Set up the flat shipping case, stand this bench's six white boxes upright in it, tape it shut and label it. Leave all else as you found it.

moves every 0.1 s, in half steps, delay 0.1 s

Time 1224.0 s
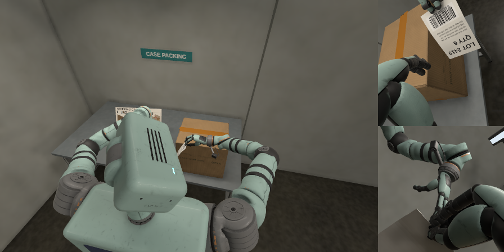C540 R501677424426567513434425512000t513536604i518546605m503546605e579631363 L458677429477597489413474459081t513531589i518390590m504389590e390647384

B525432545
B525432545
B525432545
B524432545
B524433544
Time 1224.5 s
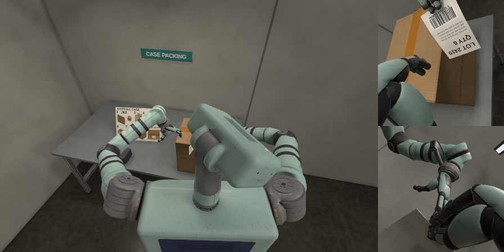C540 R519677435425567500433425500000t513536604i518546605m503546605e606631388 L476677432479597485421474444081t513531589i518390590m504389590e417647377

B524435543
B523436542
B522438541
B522441540
B521443538
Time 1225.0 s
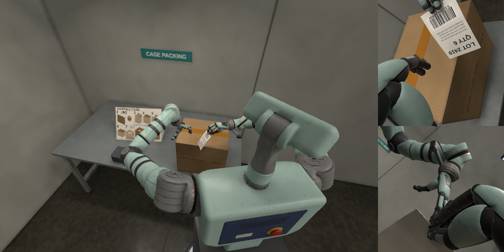C540 R533677448426566488434425490000t513536604i518546605m503546605e627631415 L491677438481597482431474432081t513531589i518390590m504389590e442647374

B519446535
B517450533
B516454531
B515458528
B513463524
